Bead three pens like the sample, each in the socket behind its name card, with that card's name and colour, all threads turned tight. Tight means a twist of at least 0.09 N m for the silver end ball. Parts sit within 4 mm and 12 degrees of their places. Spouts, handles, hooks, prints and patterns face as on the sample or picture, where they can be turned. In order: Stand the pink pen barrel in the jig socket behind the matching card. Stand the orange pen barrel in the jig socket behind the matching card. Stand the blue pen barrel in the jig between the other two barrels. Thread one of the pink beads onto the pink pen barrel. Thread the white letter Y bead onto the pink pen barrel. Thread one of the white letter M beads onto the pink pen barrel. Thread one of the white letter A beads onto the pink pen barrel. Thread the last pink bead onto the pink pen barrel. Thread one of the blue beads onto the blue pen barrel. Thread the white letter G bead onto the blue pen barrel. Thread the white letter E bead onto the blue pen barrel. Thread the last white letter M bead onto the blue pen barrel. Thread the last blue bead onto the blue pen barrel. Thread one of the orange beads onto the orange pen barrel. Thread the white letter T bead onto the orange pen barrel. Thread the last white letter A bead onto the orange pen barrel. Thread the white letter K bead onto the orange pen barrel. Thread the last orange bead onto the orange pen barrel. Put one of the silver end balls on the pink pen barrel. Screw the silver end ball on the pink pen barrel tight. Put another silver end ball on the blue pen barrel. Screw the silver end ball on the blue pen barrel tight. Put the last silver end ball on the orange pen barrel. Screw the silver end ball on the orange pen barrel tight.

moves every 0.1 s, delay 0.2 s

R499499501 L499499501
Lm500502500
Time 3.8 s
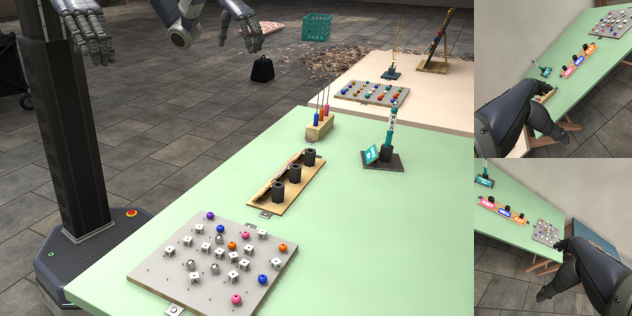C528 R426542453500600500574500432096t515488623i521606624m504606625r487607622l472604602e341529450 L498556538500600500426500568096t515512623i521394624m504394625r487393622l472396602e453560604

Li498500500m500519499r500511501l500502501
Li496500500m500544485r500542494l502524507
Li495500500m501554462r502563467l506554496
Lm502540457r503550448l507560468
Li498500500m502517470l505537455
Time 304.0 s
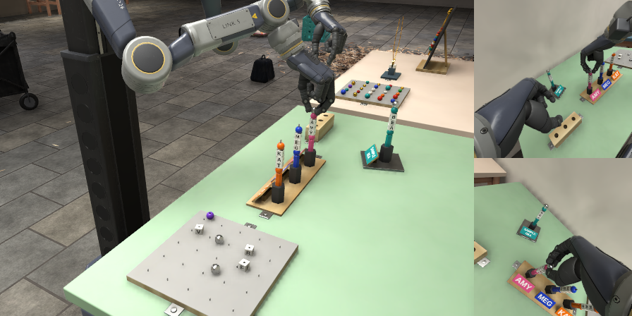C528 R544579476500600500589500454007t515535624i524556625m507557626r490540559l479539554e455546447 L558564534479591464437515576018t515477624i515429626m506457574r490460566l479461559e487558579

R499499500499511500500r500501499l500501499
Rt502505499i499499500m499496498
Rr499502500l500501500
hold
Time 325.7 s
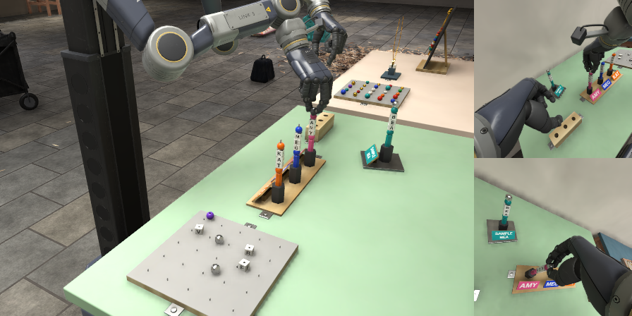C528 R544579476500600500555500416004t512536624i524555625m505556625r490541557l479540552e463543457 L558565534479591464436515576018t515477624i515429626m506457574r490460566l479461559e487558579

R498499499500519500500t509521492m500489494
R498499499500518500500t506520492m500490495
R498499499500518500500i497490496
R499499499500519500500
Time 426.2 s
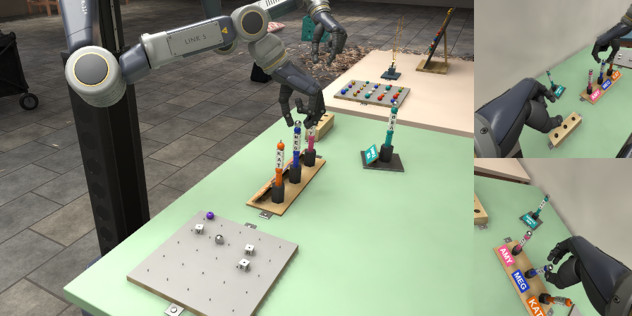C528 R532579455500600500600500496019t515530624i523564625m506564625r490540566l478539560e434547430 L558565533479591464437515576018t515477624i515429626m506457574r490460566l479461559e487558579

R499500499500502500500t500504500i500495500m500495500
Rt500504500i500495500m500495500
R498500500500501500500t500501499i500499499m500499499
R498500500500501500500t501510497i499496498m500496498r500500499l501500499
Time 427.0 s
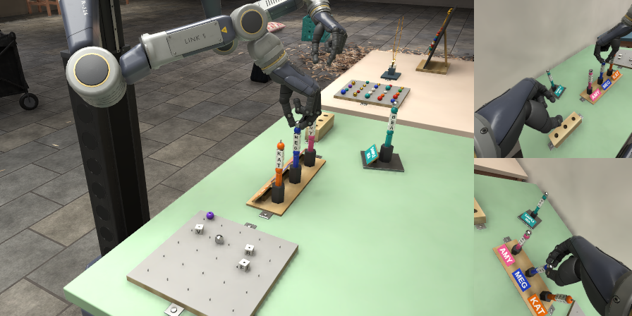C528 R532579455499600500600501492006t515536624i524557625m506557625r490540565l479539558e434548431 L558565534479591464437515576018t515477624i515429626m506457574r490460566l479461559e487558579

R498499501500509500500i497489496
R499499501500515500500m499490495r500500497l500500498
R499499501500518500500l500500498
R499499500500519500500t503520492r500501497l500500498
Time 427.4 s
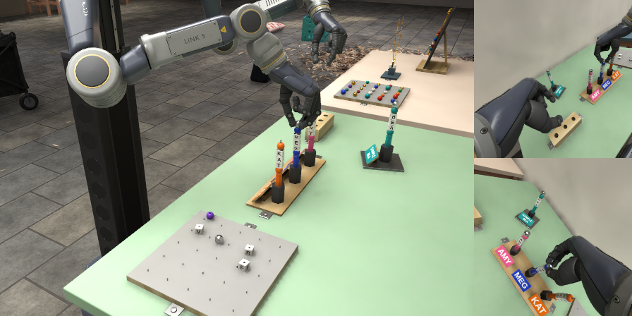C528 R532579455500600500599500486005t515537624i524556625m507556625r490540561l479540555e434548432 L558565533479591464437515576018t515477624i515429626m506457574r490460566l479461559e487558579

R499499500500518500500e510499505
R499499500500518500500
R499499500500519500500t506520492r500501498l500501499
R498499500500519500500
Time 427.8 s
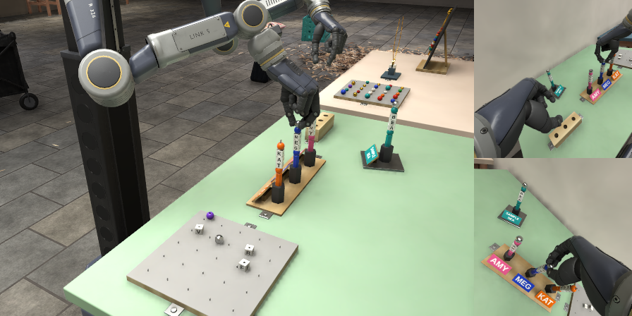C528 R532579456500600500592500460004t513537624i524555625m507557625r490541558l479540552e438549436 L558565534479591464437515576018t515477624i515429626m506457574r490460566l479461559e487558579

R498499499500519500500i498491496m498488494r500501499l500501499
R499499499500519500500
R498499499499519500500t509519492m499486493r499502499l500501499
R498499499499518500500
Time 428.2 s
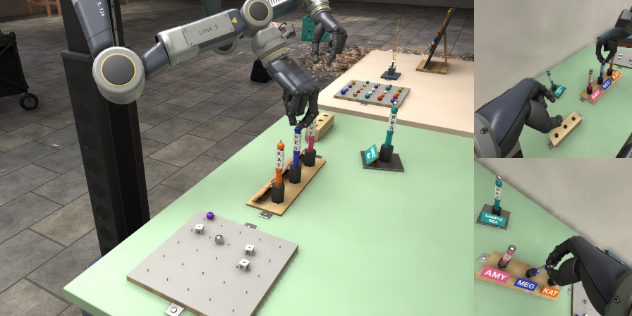C528 R532579456500600500577500436004t511537623i524554625m507558625r490542556l478541551e443549439 L559565534479591464436515576018t515477624i515429626m506457574r490460566l479461559e487558579

R498499499500518500500t512519493
R498499499500519500500e517493506
R498499500500519500500
R499499500500517500500t507521492m498489495
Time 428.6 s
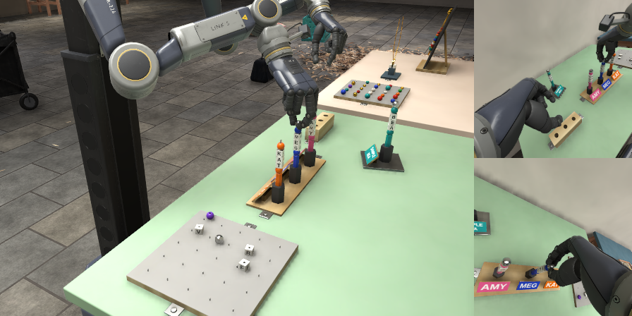C528 R532579456500600500556500417004t512537623i524554624m508558625r490543556l478542550e448548443 L559565534479591464436515576018t515477624i515429626m506457574r490460566l479461559e487558579

R499499500500511500500
hold
hold
hold
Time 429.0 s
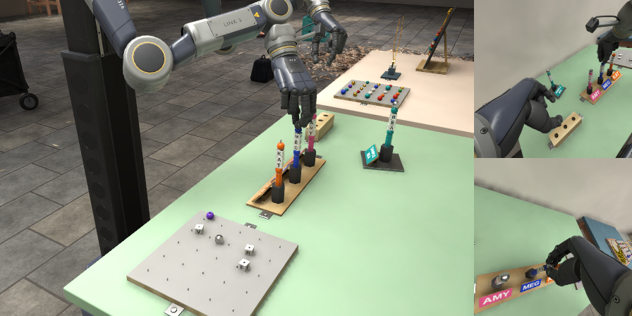C528 R532579456500600500536500407004t514537624i524555625m507557625r490543556l478542550e454546446 L559565534479591464437515576018t515477624i515429626m506457574r490460566l479461559e487558579

Rt504510496i498495498m499494497
Rt500501500i500499500m500499500
Rt500499500i500502500m500502500
Rt501498500i500503500m500503500
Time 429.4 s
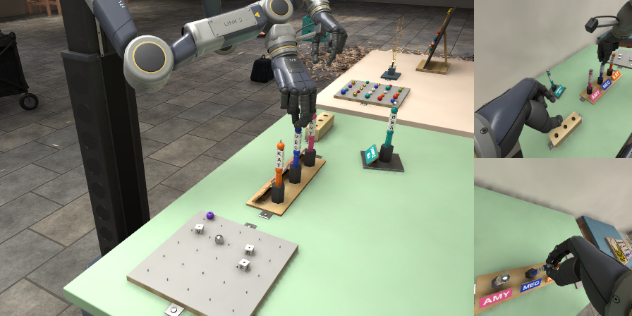C528 R532579456500600500535499406006t513536624i524556625m506557625r490543556l478542550e454545446 L558565534479591464437515576018t515477624i515429626m506457574r490460566l479461559e487558579

Rt501497500i500504500m500503500
Rt502494500i500507500m500505500r500499502l500499501
Ri500507500r501496504l501498505
Rt501497500i500504500r500499505l500499504
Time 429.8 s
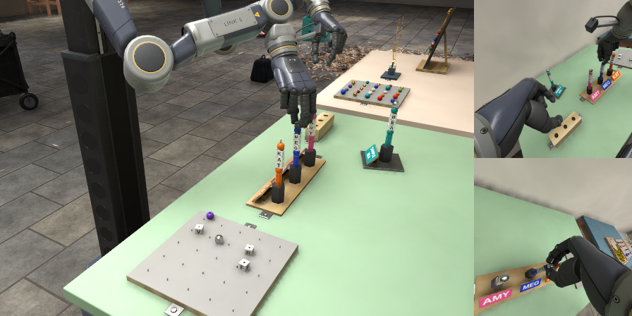C528 R532579456500600500535500406014t514532624i524560625m506562626r490543556l478541551e454545446 L558565534479591464437515576018t515477624i515429626m506457574r490460566l479461559e487558579

Rr500499503l501498504
Rr500501504l501499504
Rl501499504
Rr500501503l500501503
